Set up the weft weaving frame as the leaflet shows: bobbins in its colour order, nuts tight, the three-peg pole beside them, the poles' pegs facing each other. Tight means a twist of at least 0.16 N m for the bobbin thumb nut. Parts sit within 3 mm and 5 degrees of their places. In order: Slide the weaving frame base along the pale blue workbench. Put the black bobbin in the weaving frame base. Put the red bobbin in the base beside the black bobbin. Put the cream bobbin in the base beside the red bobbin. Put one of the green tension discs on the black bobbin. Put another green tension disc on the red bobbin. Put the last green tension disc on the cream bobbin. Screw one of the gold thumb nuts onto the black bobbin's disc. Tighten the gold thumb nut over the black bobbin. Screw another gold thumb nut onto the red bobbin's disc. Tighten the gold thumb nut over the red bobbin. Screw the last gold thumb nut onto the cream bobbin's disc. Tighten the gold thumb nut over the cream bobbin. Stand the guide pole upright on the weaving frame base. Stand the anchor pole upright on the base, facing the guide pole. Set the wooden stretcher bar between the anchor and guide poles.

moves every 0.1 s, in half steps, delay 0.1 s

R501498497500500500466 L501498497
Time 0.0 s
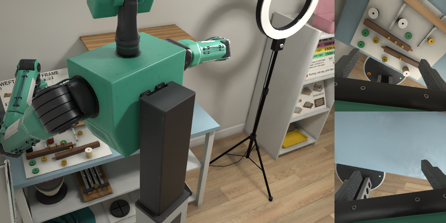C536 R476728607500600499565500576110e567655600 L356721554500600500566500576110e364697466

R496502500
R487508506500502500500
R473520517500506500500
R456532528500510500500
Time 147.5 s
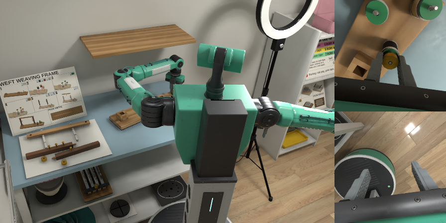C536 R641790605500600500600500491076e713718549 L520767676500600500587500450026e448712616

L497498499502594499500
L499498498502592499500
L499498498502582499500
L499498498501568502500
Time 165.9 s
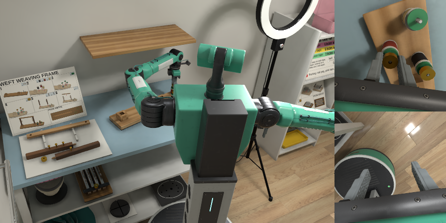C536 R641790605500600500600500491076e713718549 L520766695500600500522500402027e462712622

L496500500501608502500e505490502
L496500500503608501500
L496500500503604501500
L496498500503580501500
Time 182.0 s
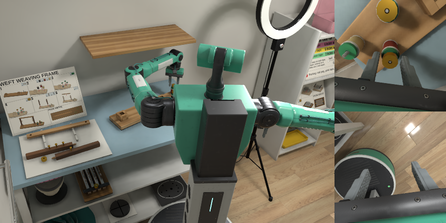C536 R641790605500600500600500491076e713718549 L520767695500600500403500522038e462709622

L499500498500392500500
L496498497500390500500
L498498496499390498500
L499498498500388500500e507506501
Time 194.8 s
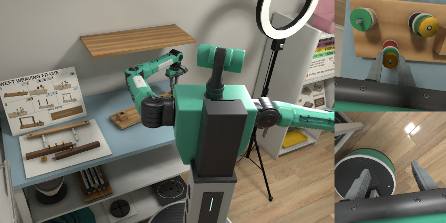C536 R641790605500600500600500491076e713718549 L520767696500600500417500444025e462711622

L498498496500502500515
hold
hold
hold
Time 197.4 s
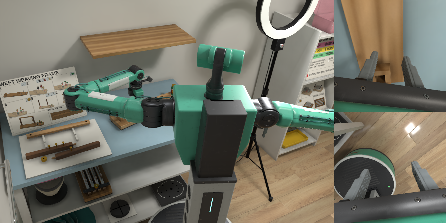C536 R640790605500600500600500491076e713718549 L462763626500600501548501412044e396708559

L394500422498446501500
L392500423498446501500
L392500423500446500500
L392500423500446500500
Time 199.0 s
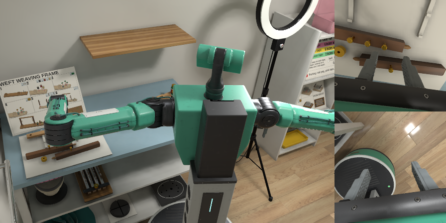C536 R640789604500600500600500491076e713719549 L378768554501600500585499553044e409684471

L428510415498452501500
L440508429499462503500
L459504451499474503500
L476502469500484500500
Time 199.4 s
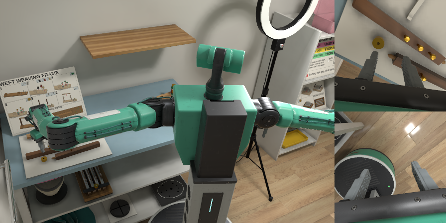C536 R640789604500600500600500491076e713719549 L362770537500600500562500579044e413684466

L491500486500492500500
L497498495
hold
hold
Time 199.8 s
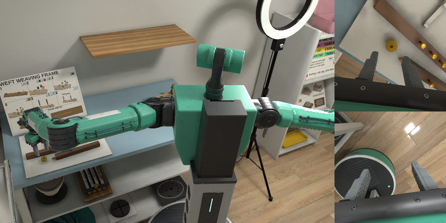C536 R640789604500600500600500491076e713719549 L358771533500600500555500583044e414684465

hold
hold
L503498501
L505498502
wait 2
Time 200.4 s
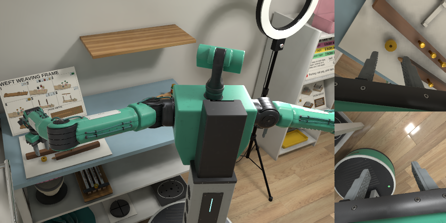C536 R640789604500600500600500491076e713719549 L359771533500600500555500583044e414684465

hold
L497506499500492500500
L496518502500486500500
L495536503500480500500
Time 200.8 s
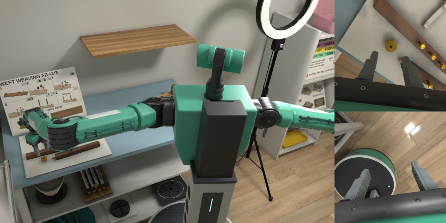C536 R640789604500600500600500491076e713719549 L359771533500600500554500584044e413684465

L495552503500478500500
L496554502500484500500e486522513
L498546501501492502500e488518512
L500530500e493510508
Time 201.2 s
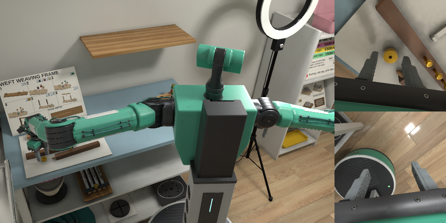C536 R640789604500600500600500491076e713719549 L357782534500600500541500591044e410686469

L502514499
L502504499500500500500
hold
hold
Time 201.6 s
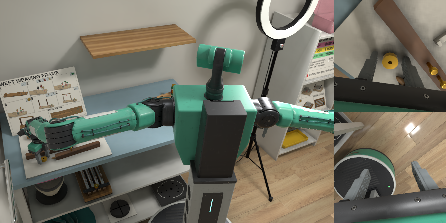C536 R640789604500600500600500491076e713719549 L357786534500600500541500591044e409688470

L501498497500500500460
L501498497500500500460
L502498499500500500460
hold
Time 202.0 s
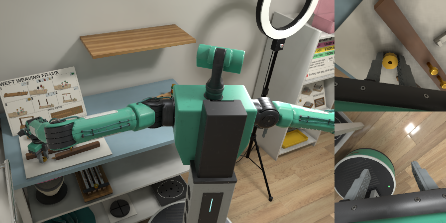C536 R640789604500600500600500491076e713719549 L357786534500600500541500591026e409688470

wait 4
L501490497
L502482499
L512472506
L523464516
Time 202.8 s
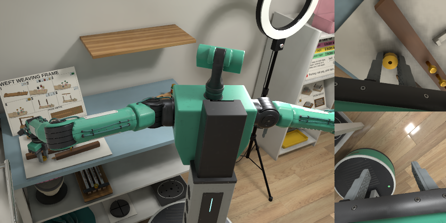C536 R640789604500600500600500491076e713719549 L357784534500600500541500591026e410687469

L543458530
L564460545
L582466561500498500500e502492499
L593472571
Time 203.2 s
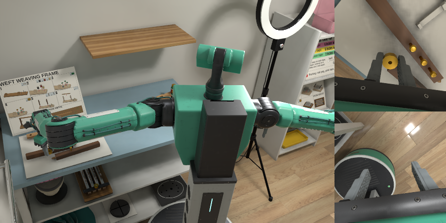C536 R640789604500600500600500491076e713719549 L366777540500600500541500591026e411684468

L600476574
L601476574501500497500
L600476574501498497500e478508528
L600476574e472516535
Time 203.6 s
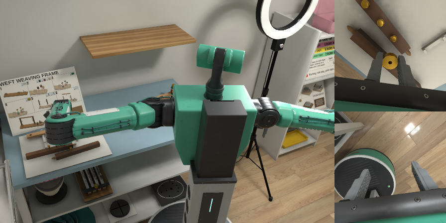C536 R640789604500600500600500491076e713719549 L386771555499600500540501592026e409682472

L600476574e468518549
L600478574e463520557
L601480576500498500500e458526571
L600480579
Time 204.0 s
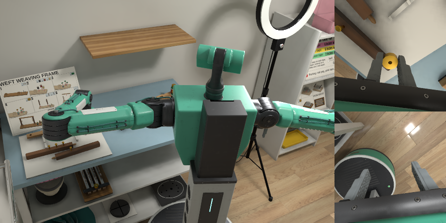C536 R640790604500600500600500491076e713719549 L408767571500600500539500592026e402686482

L596482581501498497500
L595486583501498497500
L591488585502496499500
L592490587500496500500
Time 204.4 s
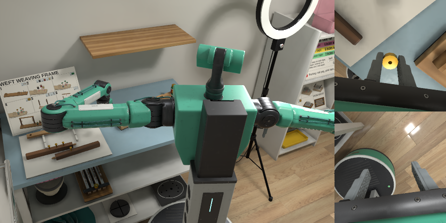C536 R640789605500600500600500491076e713719549 L428763588500600500537500593026e394693503

L590492588500496500500
L590492588502496499500
L590492588502496499500e512538647
L590492588500496500500e524532648
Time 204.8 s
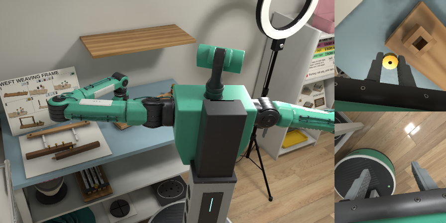C536 R640790605500600500600500491076e713719549 L447762607500600500534500594026e391703533

L590490588500496500500e536528645
L590492588502496499500e545522636
L590492588502494499500
L590492586502494499500
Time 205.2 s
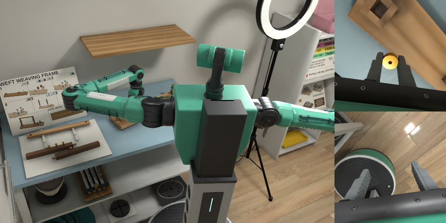C536 R640790605500600500600500491076e713718549 L467760626500600499531501595026e398709563

L592492587502494499500
L591496585502494499500
L591498585502494499500
L591498585502494499500e588502596
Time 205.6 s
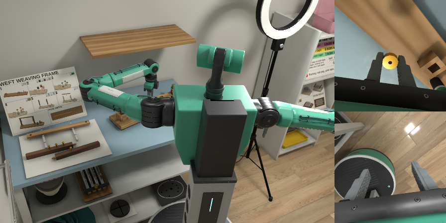C536 R640789605500600500600500491076e713718549 L484759642500600500527501596026e413712588

L591496585502492499500e590498588
L590496586502492499500e596498581
L590498586502492499500e602496575
L589498584502494499500
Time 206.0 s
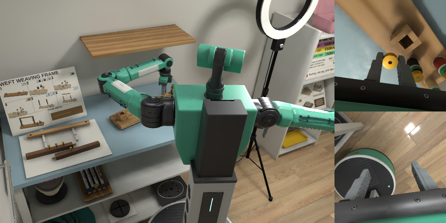C536 R641790605500600500600500491076e713718549 L507759663500600499521501598026e432712607

L589498584502494499500
L586498583502492499500
L575496573
L562496561503494501500
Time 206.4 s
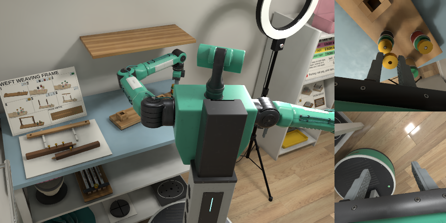C536 R641790605500600500600500491076e713718549 L526759681500600499516501599026e456711620

L539498541
L523498525502498499500
L505498511
L499498503
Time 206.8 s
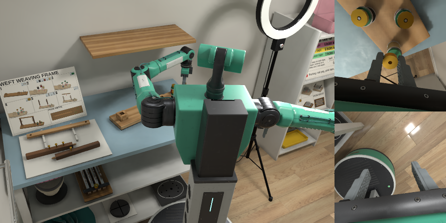C536 R641790605500600500600500491076e713718549 L536759690499600499513501599026e471710624

hold
hold
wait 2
L496498497
L494498496
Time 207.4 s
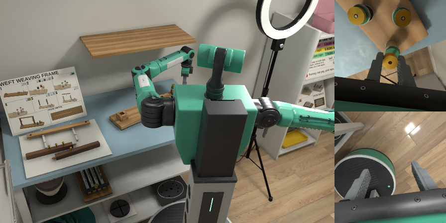C536 R641790605500600500600500491076e713718549 L537759691500600500513500599026e471710624

hold
hold
hold
L504500500
L511502504
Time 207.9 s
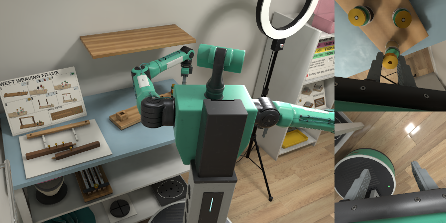C536 R641790605500600500600500491076e713718549 L536759691500600500513500599026e471710624

L513508505
L512512503
L506512499
L499510498
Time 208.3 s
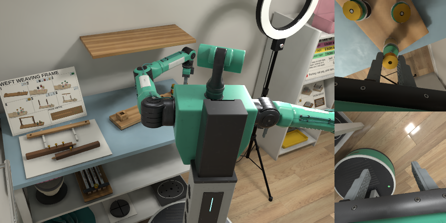C536 R641790605500600500600500491076e713718549 L539760692500600500513500599026e474711625

L499506498502500499500
L499504498
hold
hold
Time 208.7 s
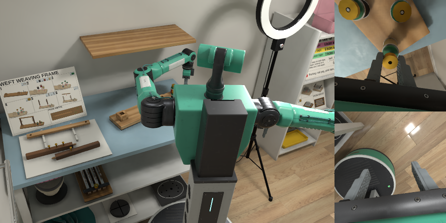C536 R640790605500600500600500491076e713718549 L539763692500600500513500599026e474712625

hold
L496502497e504494503
L496508497
L496510497
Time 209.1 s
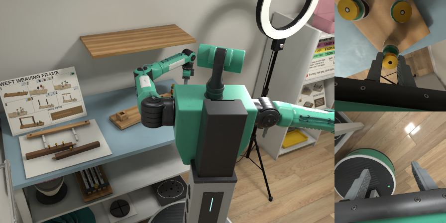C536 R641790605500600500600500491076e713718549 L539764692500600500513500599026e474712625

L496510497
hold
L499500498
hold
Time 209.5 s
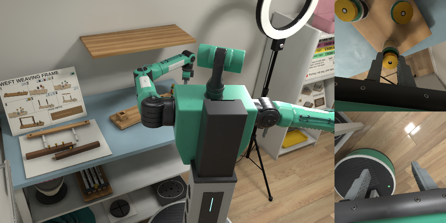C536 R641790605500600500600500491076e713718549 L539766692500600500513500599026e474712625

hold
L498496496500530500500
L498496496500562500500
L498498496500588500500
